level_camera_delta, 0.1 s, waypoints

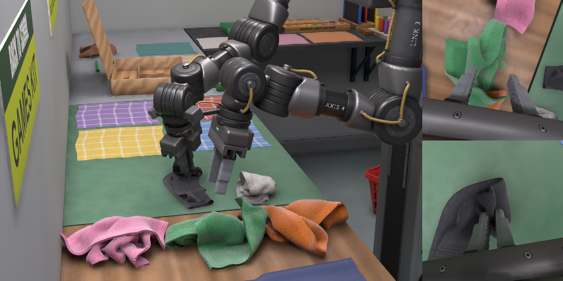R -67 605 1476, 11 93 36, 50 -36 79, 11. L 5 510 1163, -24 97 -6, -24 0 97, 48. Base. Camera 1437, 0 34 94, 100 1 0

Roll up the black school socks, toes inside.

R499500499500500500502 L500500501 B500500500
